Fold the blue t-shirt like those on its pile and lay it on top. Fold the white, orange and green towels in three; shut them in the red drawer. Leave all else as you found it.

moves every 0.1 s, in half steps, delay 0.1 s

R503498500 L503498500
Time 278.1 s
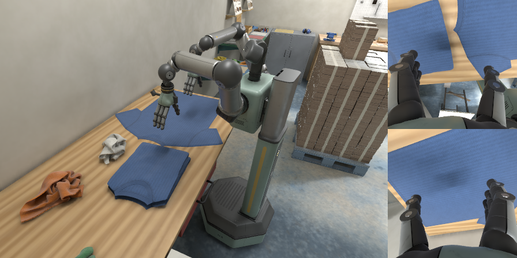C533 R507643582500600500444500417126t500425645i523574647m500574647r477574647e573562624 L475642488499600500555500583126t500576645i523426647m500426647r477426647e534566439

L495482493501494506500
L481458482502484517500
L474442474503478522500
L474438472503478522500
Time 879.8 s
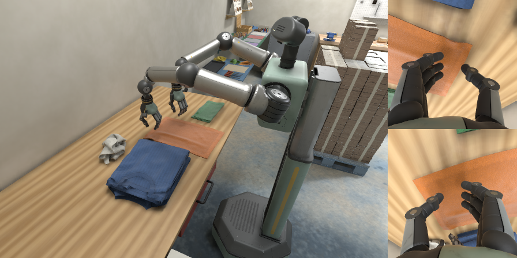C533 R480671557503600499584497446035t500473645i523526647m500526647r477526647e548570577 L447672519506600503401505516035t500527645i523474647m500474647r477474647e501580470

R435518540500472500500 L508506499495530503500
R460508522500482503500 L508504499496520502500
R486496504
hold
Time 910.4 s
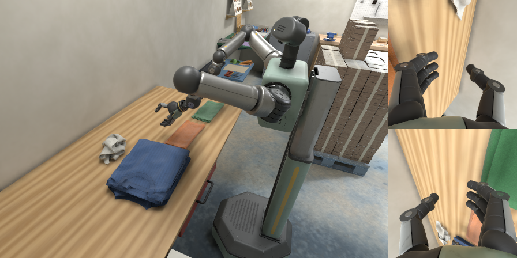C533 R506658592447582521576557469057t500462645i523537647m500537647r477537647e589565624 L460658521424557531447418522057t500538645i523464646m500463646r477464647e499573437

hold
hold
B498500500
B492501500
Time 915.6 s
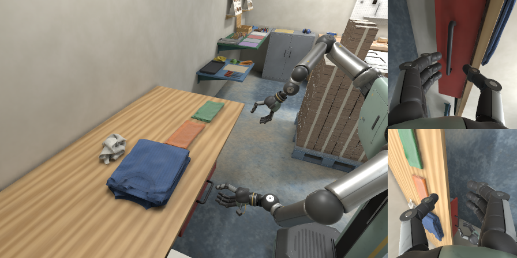C533 R599658529447582521576557470057t500462645i523537647m500537647r477537647e682565563 L538711431410521539481402508042t500530645i523471646m500470646r477471647e603637357

hold
L489504504t500499500r500501500e506512502
L478510508t500495500i500502500m500502500r500503500e512522502
L475514508t500499500r500502500e512522502
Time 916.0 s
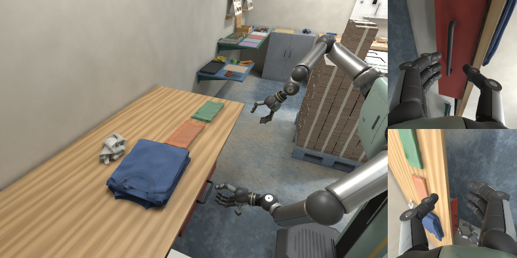C533 R599658529447582521576557470057t500462645i523537647m500537647r477537647e682565563 L536712432410521539481402508042t500530645i523471646m500471646r477471647e603637357

L474512510t500496500i500502500m500502500r500502500e509520505
L473508512502500501500t500499500e506516512
L473506512t500498500i500504500m500504500r500503500
L473504512t500497500i500502500m500502500r500502500
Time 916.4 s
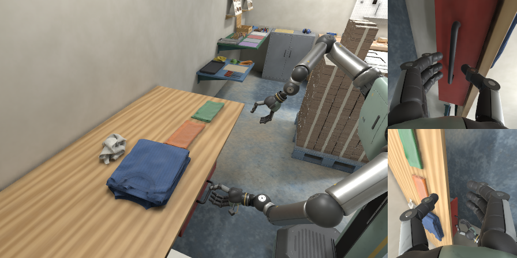C533 R599658529447582521576557470057t500462645i523537647m500537647r477537647e682565563 L530714434410520539481402508037t500527645i523473646m500473646r477473647e605642358

L476504511t500499500i500501500m500501500
L487502507
Li500501500m500502500r500501500
hold
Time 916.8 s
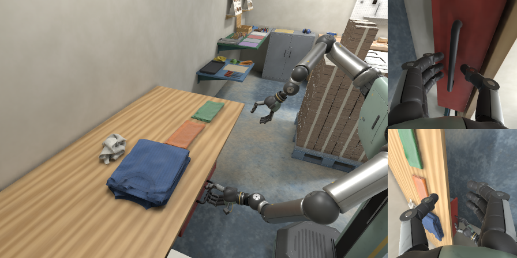C533 R599658529447582521576557470057t500462645i523537647m500537647r477537647e682565563 L526716436410520539481402508033t500525645i523475646m500475646r477475647e605643361

hold
Lt500499500r500502500
Lt500495500i500504500m500504500r500505500
Lm500504500
Li500504500m500504500r500504500
Li500501500m500501500
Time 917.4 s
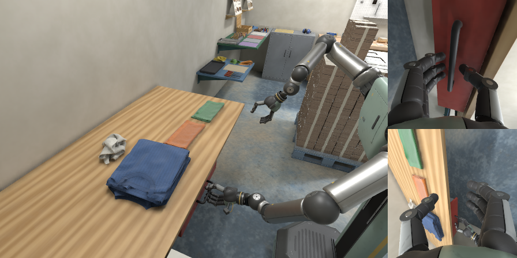C533 R599658529447582521576557470057t500462645i523537647m500537647r477537647e682565563 L526716436410520539481402508025t500522645i523479646m500479646r477480647e605643361

Lt500490497i500505499m500505499r500506499
Lt500498500i500502500m500502500r500502500
Lt500496500i500504500m500504500r500505500
Li500503501m500503501
Lt500498501i500504500m500504500
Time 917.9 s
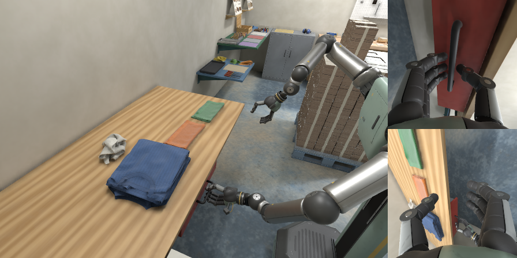C533 R599658529447582521576557470057t500462645i523537647m500537647r477537647e682565563 L526716436410520539481402508017t500517644i523482646m500483646r477484646e605643361

Lt500499500i500501500m500501500r500501500
Lt500492498i500504499m500504499r500504499
Lt500499500i500501500m500501500r500501500
Lt500497500i500504500m500504500r500504500
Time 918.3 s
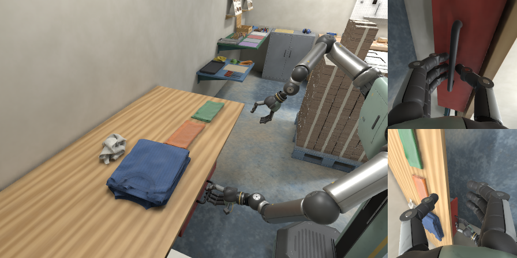C533 R599658529447582521576557470057t500462645i523537647m500537647r477537647e682565563 L526716436410520539481402508009t500513644i523486646m500486646r477488646e605643361

Lt500498501i500504500m500504500r500504500
Lt500497501i500504500m500504500r500504500
Lt500497501i500504500m500504500r500500501
Lt500496500i500504500m500504500r500499500
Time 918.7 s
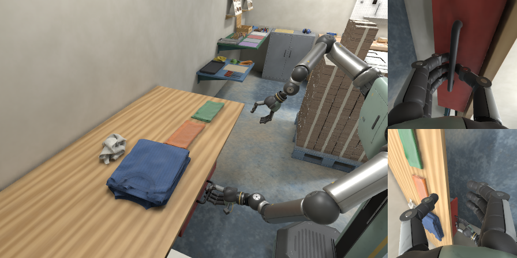C533 R599658529447582521576557470057t500462645i523537647m500537647r477537647e682565563 L526716436410520539481402508004t500511645i523489646m500490646r477490647e605643361

Lt500501500i500504500m500502500
Lt500498499i500501500r500502499
Lt500487494i500506497m500507497r500508497
Lt500476486i500511494m500513494r500514494
Lt500470481i500516492m500517492r500517492
Lt500473483m500516492
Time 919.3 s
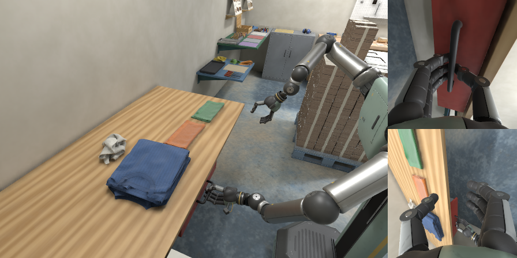C533 R599658529447582521576557470057t500462645i523537647m500537647r477537647e682565563 L525715436410520539481402508000t500507644i523492646m500492646r477492646e605643361

Lt500476485r500515493
hold
hold
Li500513494
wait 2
L515500494
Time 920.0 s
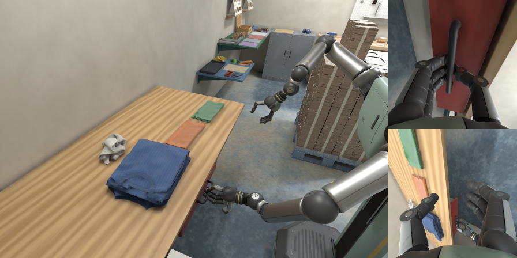C533 R598658530447582521576557470057t500462645i523537647m500537647r477537647e682565563 L524715437410520539482402508000t500503642i523495645m500494646r477495645e605643362

L519498492
L523498490
L526498490
L527498488
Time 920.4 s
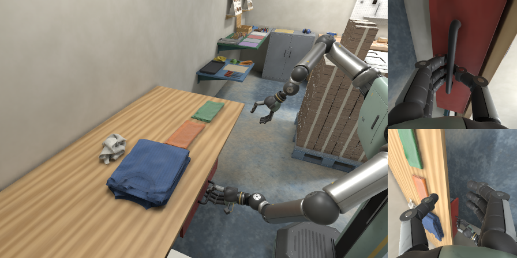C533 R598658529447582521576557470057t500462645i523537647m500537647r477537647e682565563 L526715436410520539482402508000t500503642i523495645m500494646r477495645e605643361

L530498488
L531498487t500479487i500514493r500515493
L535498485
L539498483
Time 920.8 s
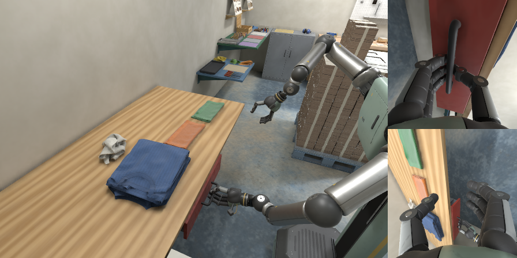C533 R598658529447582521576557470057t500462645i523537647m500537647r477537647e682565563 L531715434410520539481402508000t500503642i523495645m500494646r477495645e606643359

L543498481
L546498481
L547498479e517510475
L550498479e518512474
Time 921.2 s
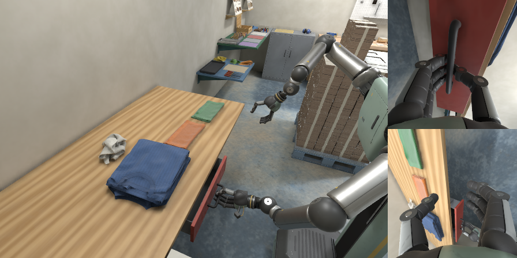C533 R598658530447582521576557470057t500462645i523537647m500537647r477537647e682565563 L538715431410520539481402508000t500503642i523496645m500494646r477495645e607643355

L552498477
L552498477
R503498500 L552498477
L553498476e525514472
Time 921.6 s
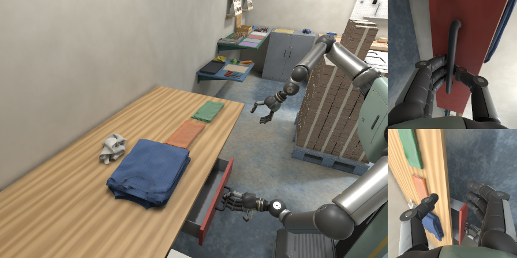C533 R598658529447582521576557470057t500462645i523537647m500537647r477537647e682565563 L547715427410520539481402508000t500503642i523496645m500494646r477495645e610645351

L553498476e532518467
L552496477e532518469
L549496477e531516471
L545496479e531514474
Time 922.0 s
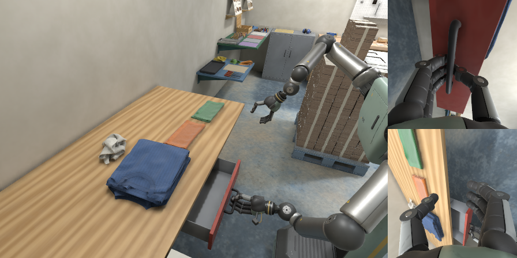C533 R598658529447582521576557470057t500462645i523537647m500537647r477537647e682565563 L556715423410520539481402508000t500503642i523496645m500494646r477495645e616648345

L541496481e530512475
L530496485
hold
Lt500480488m500515493r500515492
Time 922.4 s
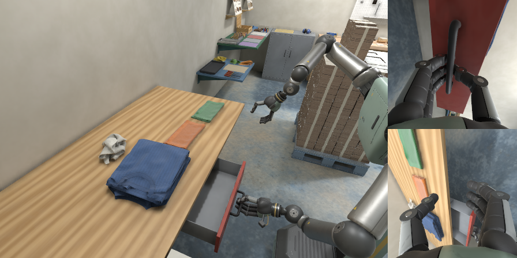C533 R599658529447582521576557470057t500462645i523537647m500537647r477537647e682565563 L562715421410520539481402508000t500503642i523496645m500494646r477495645e621650340

hold
L509496495
L519496489
L530496485i500515492r500516492e517506485
L534496483e522508482
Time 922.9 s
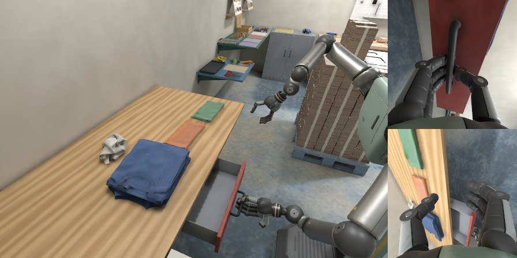C533 R598658530447582521577557470057t500462645i523537647m500537647r477537647e682565563 L562715421410520539481402508000t500503642i523496645m500492647r477495645e622651340

L535496482e521506483
L535496482e520506485
L534496483500498500500e520506485
L534496483e520504485
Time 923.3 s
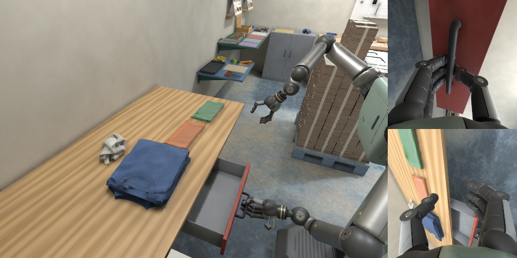C533 R598658529447582521576557470057t500462645i523537647m500537647r477537647e682565563 L568716418410520539481402508000t500503642i523496645m500492647r477496645e626652337

L532496482e520502485
L524496486
hold
hold
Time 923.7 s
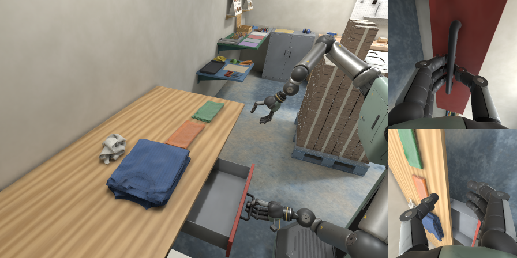C533 R599658530447582521576557470057t500462645i523537647m500537647r477537647e682565563 L572716416410520539481402508000t500503642i523496645m500492647r477496645e630653335

hold
L517496491
L526494487e516502487
L530494485e521502481
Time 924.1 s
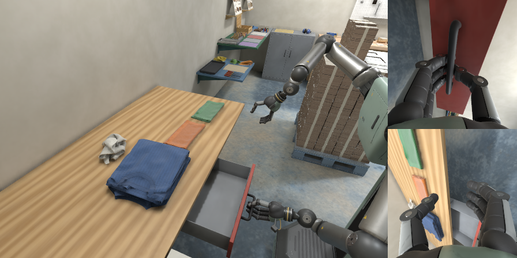C533 R598658530447582521577557470057t500462645i523537647m500537647r477537647e682565563 L574716416410520539481402508000t500503642i523497644m500492647r477496645e630654334

L528496484e518502484
L527496486e517500485
L527494486e518500487
hold
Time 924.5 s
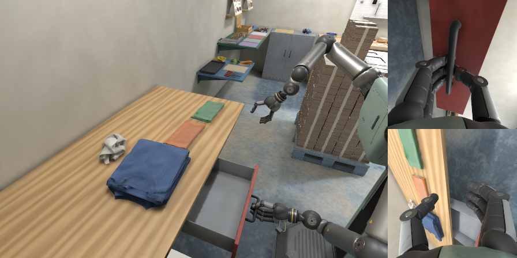C533 R598658530447582521576557470057t500462645i523537647m500537647r477537647e682565563 L578716414410521539481402508000t500503642i523497644m500492647r477496645e634655332

L512494492
Lt500477484i500514493m500518491
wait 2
L515496491
L520496488e514500488
